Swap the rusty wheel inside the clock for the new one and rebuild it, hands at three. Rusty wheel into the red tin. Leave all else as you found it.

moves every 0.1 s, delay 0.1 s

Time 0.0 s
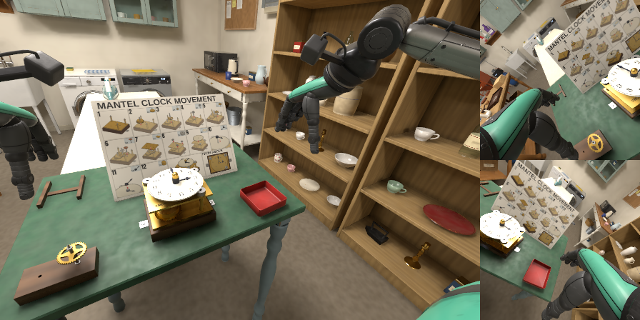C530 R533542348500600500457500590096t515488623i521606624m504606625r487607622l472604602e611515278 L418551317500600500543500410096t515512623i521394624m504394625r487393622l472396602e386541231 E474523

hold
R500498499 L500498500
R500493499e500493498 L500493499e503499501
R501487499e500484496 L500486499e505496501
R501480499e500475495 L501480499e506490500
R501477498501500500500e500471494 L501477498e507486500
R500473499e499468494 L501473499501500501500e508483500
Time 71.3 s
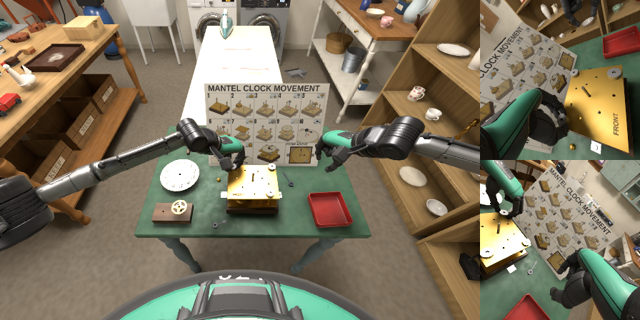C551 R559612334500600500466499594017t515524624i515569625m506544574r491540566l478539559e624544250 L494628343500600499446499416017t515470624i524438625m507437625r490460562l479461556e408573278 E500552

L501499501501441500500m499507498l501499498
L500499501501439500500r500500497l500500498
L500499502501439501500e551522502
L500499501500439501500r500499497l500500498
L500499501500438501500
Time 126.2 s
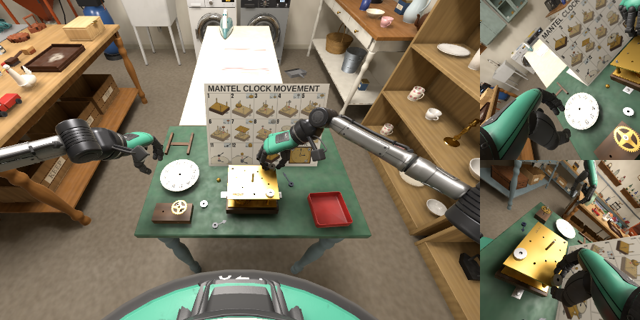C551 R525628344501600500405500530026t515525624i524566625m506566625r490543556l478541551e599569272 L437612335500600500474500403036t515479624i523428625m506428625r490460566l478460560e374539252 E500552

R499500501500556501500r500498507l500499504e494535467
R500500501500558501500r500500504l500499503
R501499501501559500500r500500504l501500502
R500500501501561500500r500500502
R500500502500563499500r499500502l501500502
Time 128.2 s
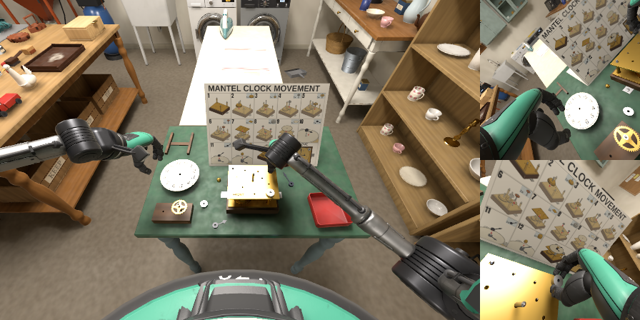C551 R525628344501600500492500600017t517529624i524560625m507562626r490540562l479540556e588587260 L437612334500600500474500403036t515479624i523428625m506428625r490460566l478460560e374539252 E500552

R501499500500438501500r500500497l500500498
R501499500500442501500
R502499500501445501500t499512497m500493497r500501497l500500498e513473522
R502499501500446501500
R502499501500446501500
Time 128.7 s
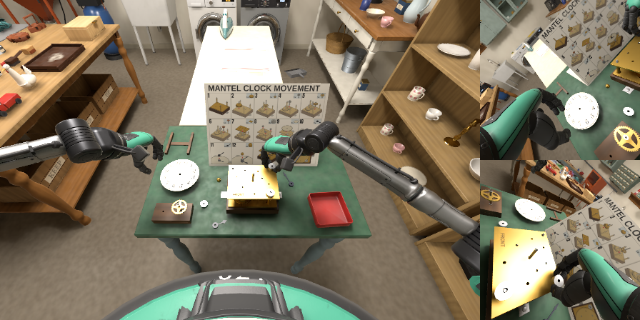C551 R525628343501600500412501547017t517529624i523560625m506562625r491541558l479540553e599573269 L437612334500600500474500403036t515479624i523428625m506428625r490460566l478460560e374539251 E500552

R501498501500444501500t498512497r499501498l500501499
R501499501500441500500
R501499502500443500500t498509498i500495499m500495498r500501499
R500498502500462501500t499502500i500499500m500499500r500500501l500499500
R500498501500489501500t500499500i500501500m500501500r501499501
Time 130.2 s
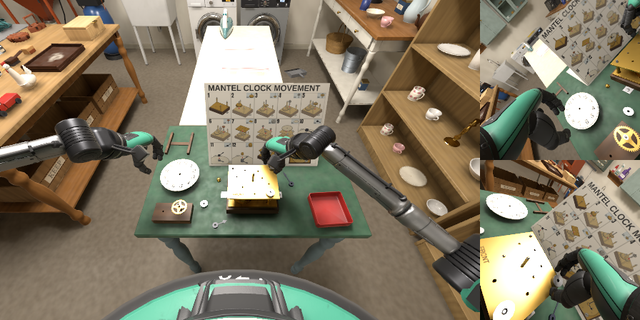C551 R525628344499600500468500595031t516524624i523570625m506569625r490541563l479539557e588589257 L437612334500600500474500403036t515479624i523428625m506428625r490460566l478460560e374539251 E500552

R500500501499564499500r500500502l500500502
R500501500499565499500t500501500m501499500r500499502l500500502
R499501500499565499500t500505500i500496500m501495500e437506518
R499500499499564499500
R499499499499546498500t500505500m500495500
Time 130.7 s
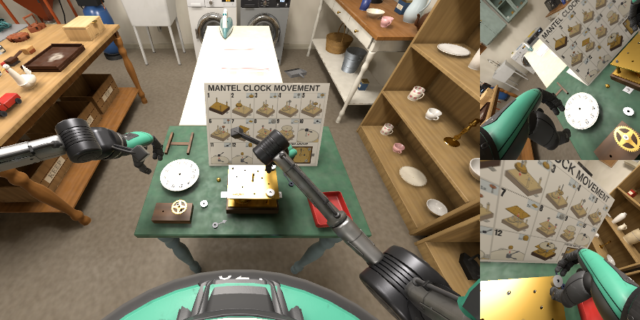C551 R525628344498600501571501571026t515526625i523568625m507567625r490540566l478539559e559596261 L437612334500600500474500403036t515479624i523428625m506428625r490460566l478460560e374539251 E500552

R499500499499522498500t501500500i500496501m500495500
R500500499499506498500m500499500
Ri500495500
Ri500493499
Ri500493500
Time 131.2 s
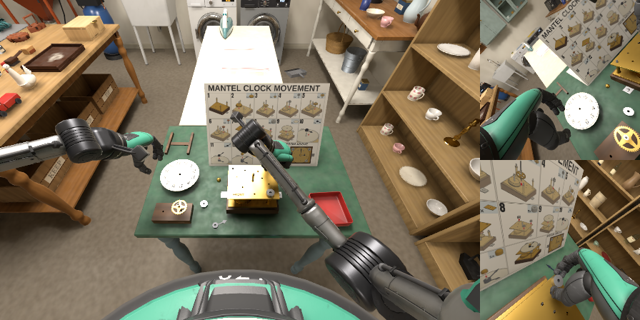C551 R525628344500600501589500546022t515526625i523562626m507564626r490540566l478539559e552595264 L437612334500600500474500403036t515479624i523428625m506428625r490460566l478460560e374539251 E500552

Rt500505499i500498499m499497499
Rt500509498i499496498m499495498r500501498l501500498
Rt501513497i499494497m499494498r500500497
R500500500500493500500t501510497i499494498l501501497
R500499500500471500500r500500497
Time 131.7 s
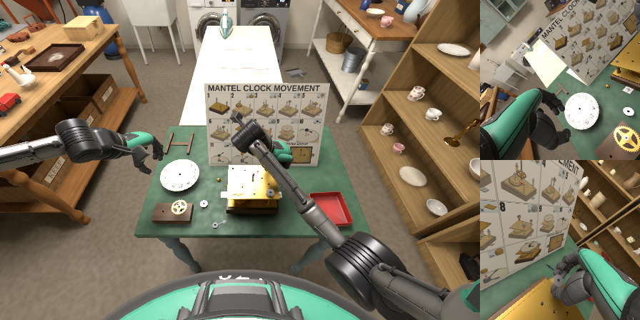C551 R525628344500600501588500548017t515529624i524561626m506562625r490540563l479539557e553595263 L437612334500600500474500403036t515479624i523428625m506428625r490460566l478460560e374539251 E500552

R501499500500449500500t500509498r500500497l501500497e552503484
R501499500500438500500r500500497l500500498
R501499500501436500500t500511497i499493498r500500497l500500498
R500499500501436500500t500513497m500495498r500500497l500500498e562482492
R500499499500436500500t500514496l500501498
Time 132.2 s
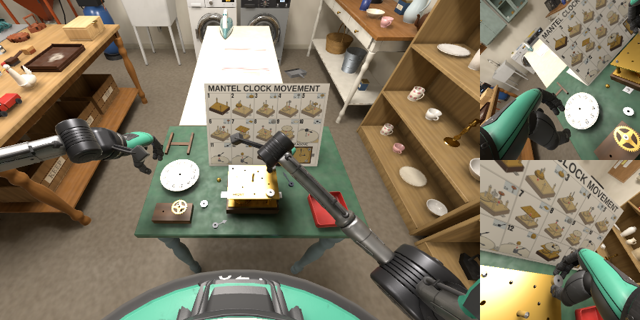C551 R525628344500600500518500598017t516529624i524560625m506562625r490540560l479540554e581592257 L437612334500600500474500403036t515479624i523428625m506428625r490460566l478460560e374539252 E500552

R501499499500437501500r500501498l500501498
R501499500500437501500i498492497m500494497
R501499500500439501500l500501499
R501499501500441501500r499501499l500501499
R501499501500443501500
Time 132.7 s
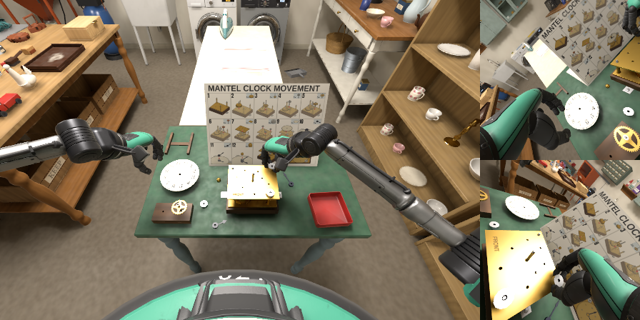C551 R525628343501600500421501562017t515529624i524560625m505562625r491541557l478541552e596578265 L437612334500600500474500403036t515479624i523428625m506428625r490460566l478460560e374539251 E500552

R501498501500443501500
R501499501500440501500r500501499
R501499502500439501500t500511497i499494498m501495498
R500498501500456501500t500505499i499497499m500498499
R500498501500480500500t500499500i499500500m500501500r500499500
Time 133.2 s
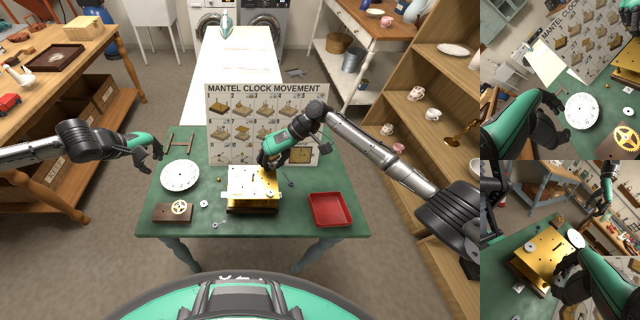C551 R525628343499600501408500462017t516529624i524561625m506562625r490542556l478542551e583572282 L437612334500600500474500403036t515479624i523428625m506428625r490460566l478460560e374539251 E500552

R500499501499513500500t499499500i500501500
R500499501499542500500t499498500i500501500m500502500e529509474
R501500500499558500500t499498500i500502500m500503500
R501499499500561500500t500496500i500504500m500505500r500500501l500500501
R500499499500560501500i500507499r500498503l500499501e522512463
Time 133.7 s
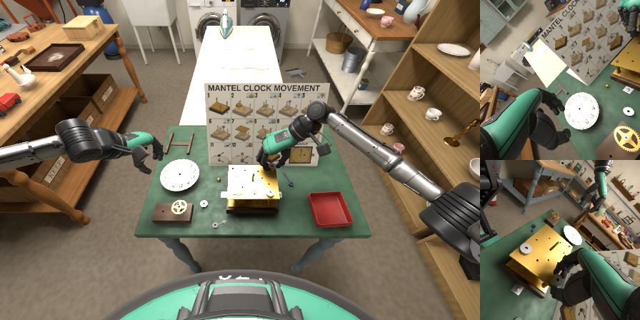C551 R525628344501600500403501525024t515526624i524565626m506566625r490541556l478542551e594575271 L437612334500600500474500403036t515479624i523428625m506428625r490460566l478460560e374539251 E500552

R499499500500558501500t500499500i500505500m500503501r500499506l501498505
R499500500500557501500l500499503
R500500501501559500500m501501500r500500503l501498504
R500500500501561500500r500500502l501498503
R500499501500563500500r500500502
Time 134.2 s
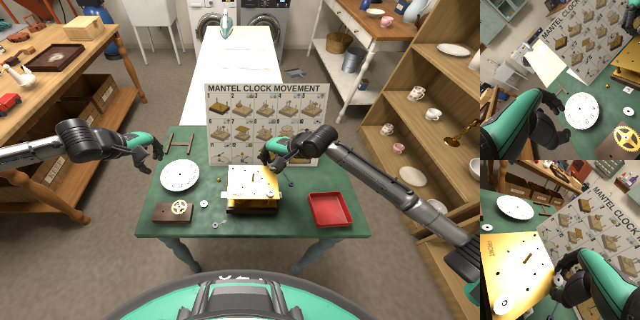C551 R525628343499600500460500592030t515524624i524570626m506569625r490540562l479539556e592585259 L437612334500600500474500403036t515479624i523428625m506428625r490460566l478460560e374539251 E500552

R500500501500565500500m500501500r500500502l500500502
R500500501500565499500r500500502
R500501500499565499500t500504500i500494500m500496501r500500502l500501502
R500500500499565499500t500505500m500496500
R500499499499556499500i500494500m500495500
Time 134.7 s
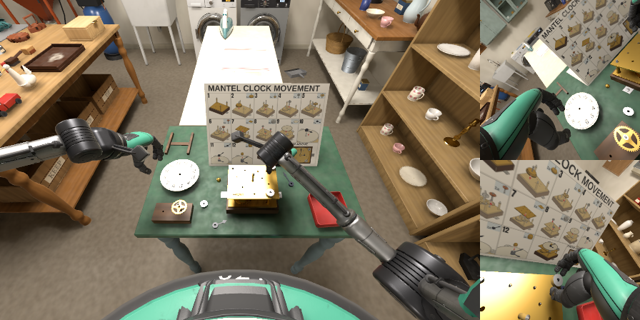C551 R525628344498600501572501569024t515527624i524565626m507566626r490540566l479539559e563595261 L437612334500600500474500403036t515479624i523428625m506428625r490460566l478460560e374539251 E500552

R499499498499533498500t500499500i500493500m500494500
Rt500499500i500494500
Rt500502499i499497499m500499499
R500500499499491500500t500508498i499496498m500498498r500501499l500500499
R499500500500468500500t501514496i498494497m499496497r500500497l500500497e533503492
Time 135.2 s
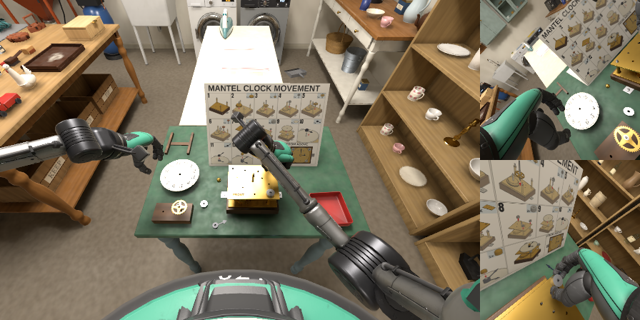C551 R525628343499600501587500549020t515527624i524562626m507563625r490540566l479539560e555595264 L437612334500600500474500403036t515479624i523428625m506428625r490460566l478460560e374539251 E500552

R500500500500448499500t501515496i498492497m499494497l501500497
R501499499501438499500r500500497
R501499499500436500500t500513497i499493498m500495499r500500497l501501497e564487487
R501499500500436500500
R500499500500436500500t499512497r500500497
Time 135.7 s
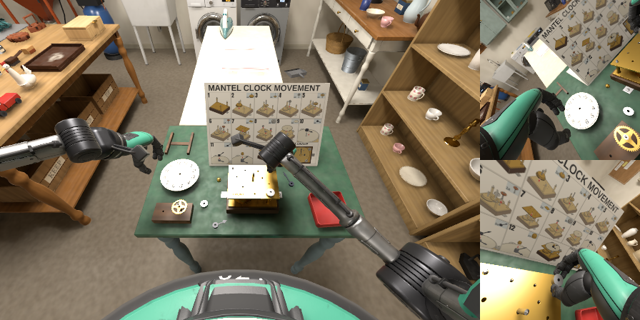C551 R525628344500600500516500599017t516530624i524562625m506562625r490540561l479540555e583591258 L437612334500600500474500403036t515479624i523428625m506428625r490460566l478460560e374539251 E500552

R500499500501438501500m500495498r500500497l500500498
R500499500501439501500
R501499500500442501500r500501498l500500498
R501499500500444501500e509474526
R501499501500444501500
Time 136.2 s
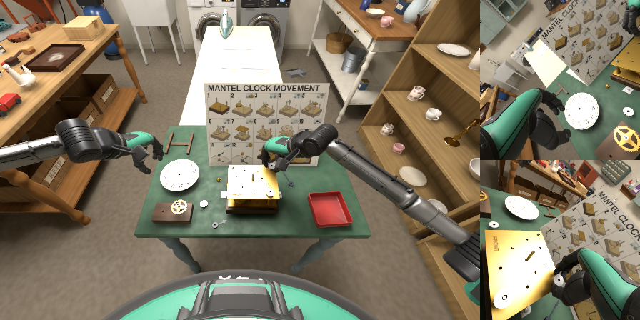C551 R525628343501600500417501555017t515530624i524561625m506562625r491541558l479540552e597577266 L437612334500600500474500403036t515479624i523428625m506428625r490460566l478460560e374539251 E500552

R500499501500443501500r499501499l500501499
R500499501500440501500
R500499501500438500500t499511497
R499499501500453500500t500505499i500497499m500498499
R499499501500477500500t500499500i500501500m500501500r501500501l500499501
